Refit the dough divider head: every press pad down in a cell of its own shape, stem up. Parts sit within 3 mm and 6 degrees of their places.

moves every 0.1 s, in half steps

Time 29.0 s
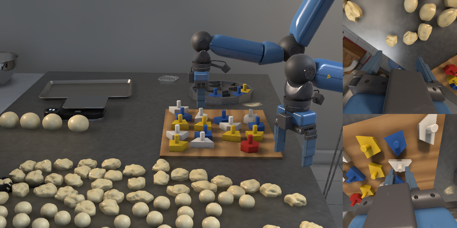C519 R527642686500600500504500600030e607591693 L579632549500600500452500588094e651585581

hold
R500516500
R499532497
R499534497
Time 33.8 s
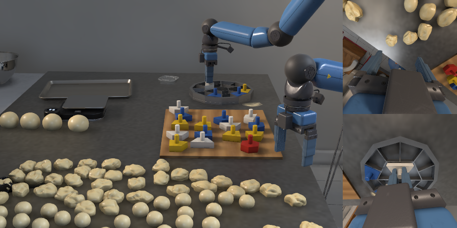C519 R540645775500600499487501599014e604584727 L579632549500600500452500588094e651585581

R500510500
R500510500
R500510500
R500510500
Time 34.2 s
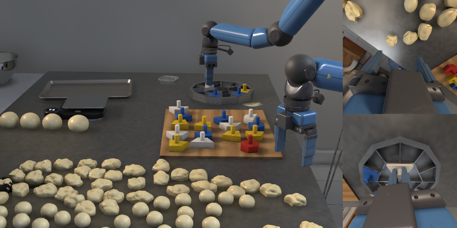C519 R540647775500600499487501599014e604584727 L579632549500600500452500588094e651585581

R500510500
R500510500500500500516
R500508500
hold
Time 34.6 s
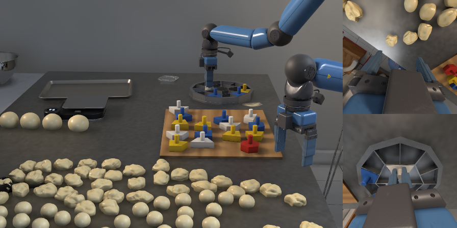C519 R540649775500600499487501599018e604583727 L579632549500600500452500588094e651585581

hold
hold
hold
hold
R501470498
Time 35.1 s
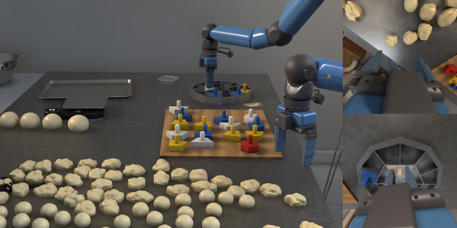C519 R540649775500600499487501599030e604583727 L579632549500600500452500588094e651585581

R503444495
R510452474
R519472446
R529490420
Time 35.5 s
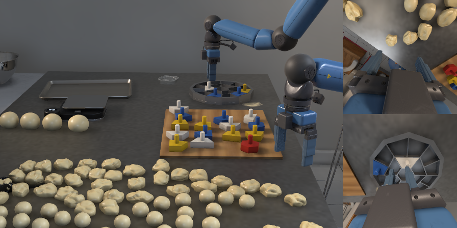C519 R543640767499600500487500599030e607587723 L579632549500600500452500588094e651585581

R534500402501500498500
R535502396
R536502394
R538504395
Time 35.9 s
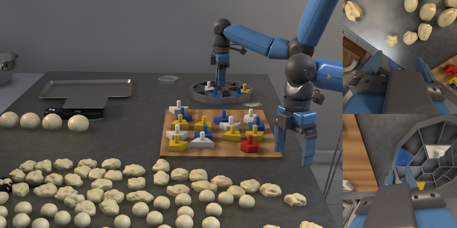C519 R551640744500600500487499599030e620595709 L579632548500600500452500588094e651585581

R537504397
R535502396
R535502396
R535504396
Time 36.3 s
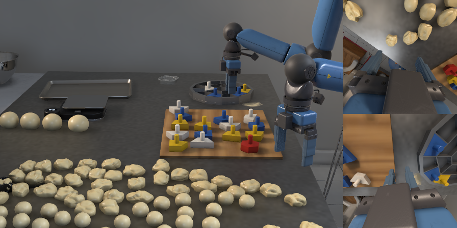C519 R559641721500600501487499599030e633598700 L579632549500600500452500588094e651585581

R535504396
R535502396
R537502397
R537504397
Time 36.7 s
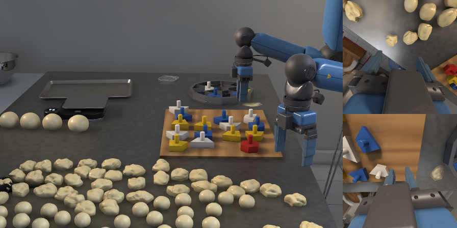C519 R567641698500600501487499599030e644599696 L579632549500600500452500588094e651585581

R533504399
R526504421500500500500
R519504446
R507502474498500499500
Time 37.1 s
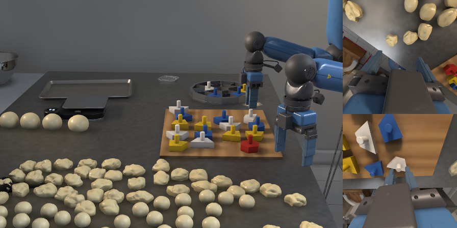C519 R573642683500600501487499599030e650599697 L579632548500600500452500588094e651585581

R499500493
R498500499
hold
R500502500
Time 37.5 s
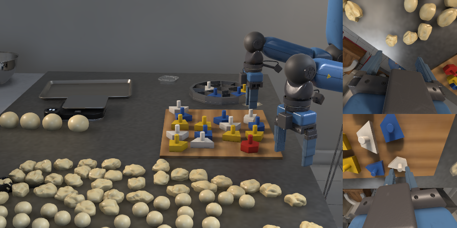C519 R572642683500600501487500599030e649599697 L579632549500600500452500588094e651585581

R499516497
R497532496497500501500
R498534499
R500528500500500500477
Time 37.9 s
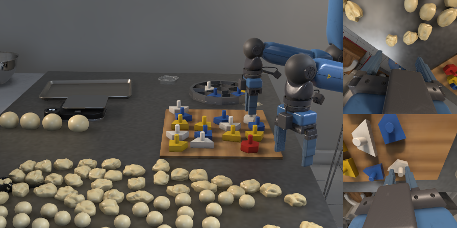C519 R572648682500600499487501599030e650599697 L579632549500600500452500588094e651585581

R500516500
R500506500
hold
hold
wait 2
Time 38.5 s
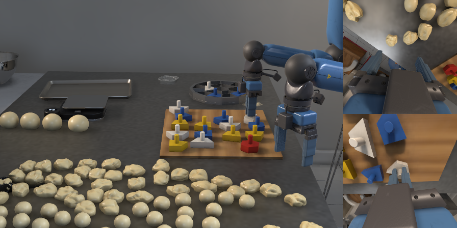C519 R572650682500600500487500599014e650599697 L579632549500600500452500588094e651585581

R500472500
R499444502
R499434511500502500500
R497438526500508500500
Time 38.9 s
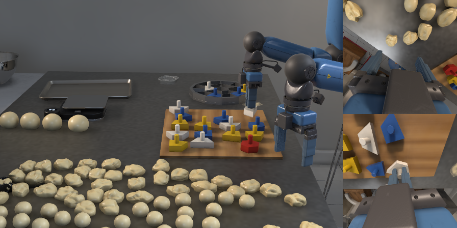C519 R572640683500600500488500599014e649599697 L579632549500600500452500588094e651585581

R492458555500516500500
R486480582500522500500
R486494595501526498500
R486500600501528498500
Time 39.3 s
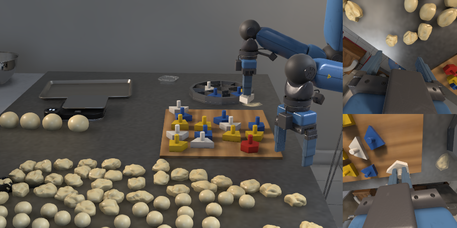C519 R569634699500600499503501600014e646599696 L579632549500600500452500588094e651585581

R486500600502528501500
R486500600502528501500
R485500601503528499500
R485500601503528499500
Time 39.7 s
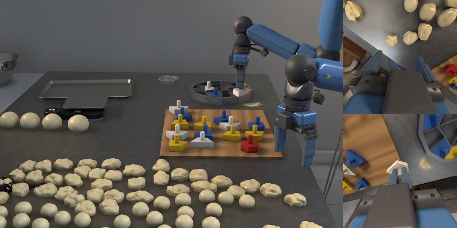C519 R566634721500600499525501597014e639599698 L579632549500600500452500588094e651585581

R485500601502528501500
R485500601500528500500
R485500601501528498500
R484500599503528499500
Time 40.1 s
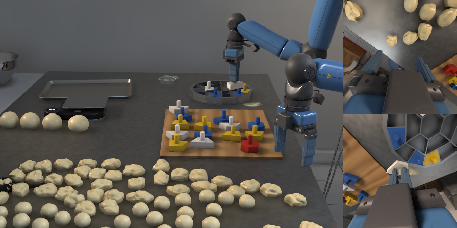C519 R563634743500600499545501589014e629597705 L579632549500600500452500588094e651585581

R484500594502526501500
R487502584502524501500
R491512557502516501500
R495524529500508500500
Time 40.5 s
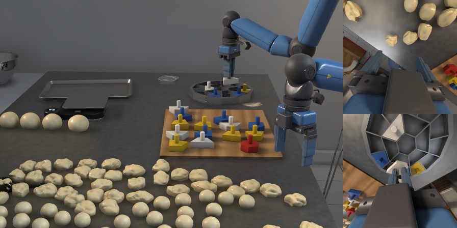C519 R560635761500600499559501581014e622595714 L579632549500600500452500588094e651585581

R499536511
R502542501
R501530498
R500514500
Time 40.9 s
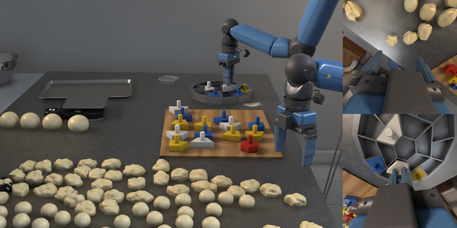C519 R560643762500600499560501580014e622595714 L579632549500600500452500588094e651585581

hold
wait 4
R501498498
hold
hold
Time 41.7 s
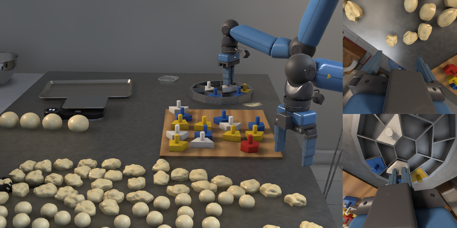C519 R560643762500600499560501580014e622595714 L579632549500600500452500588094e651585581

hold
R500500500
R500504500500502500500
R500506500
R500508500
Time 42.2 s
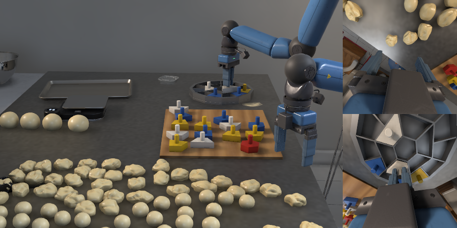C519 R560645762500600499561501579014e622595713 L579632549500600500452500588094e651585581

R500510500
R500510500
R500510500
R502510501
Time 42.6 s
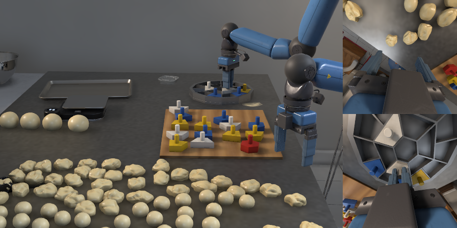C519 R560647762500600499561501579014e622595713 L579632549500600500452500588094e651585581

R502510501
R500510500
R500510500502500501516
hold
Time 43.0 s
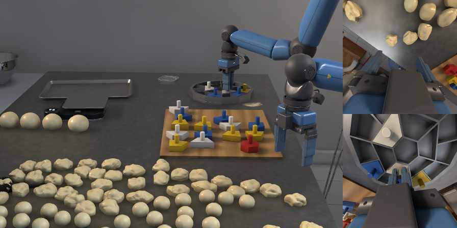C519 R560649762499600500561500579015e623595713 L579632549500600500452500588094e651585581

R501502498
hold
hold
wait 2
R500468500
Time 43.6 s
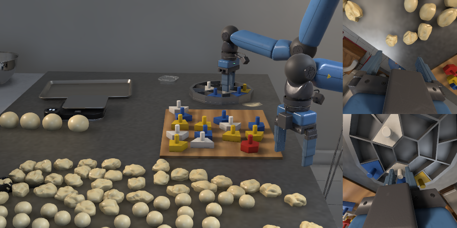C519 R560650762499600500561500579030e623595713 L579632549500600500452500588094e651585581

R499442497
R497450473
R493474443
R489490418
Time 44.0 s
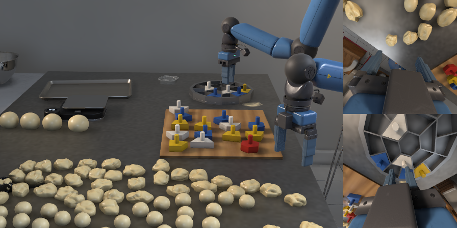C519 R559640756499600500561500579030e624596711 L579632549500600500452500588094e651585581

R487500401
R486502394498500499500
R486502394
R485502395
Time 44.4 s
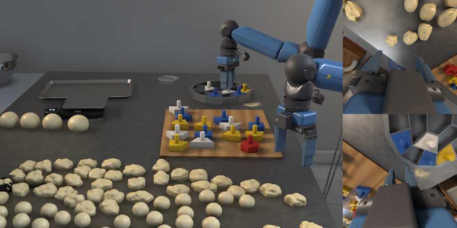C519 R556640733500600500561500579030e628598703 L579632548500600500452500588094e651585581

R485504395
R485504395
R484502393
R484502393498500499500
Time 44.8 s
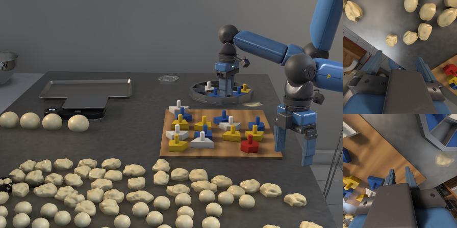C519 R552641710500600500561500579030e630598698 L579632549500600500452500588094e651585581

R485502395
R483502394
R484502397
R488502420
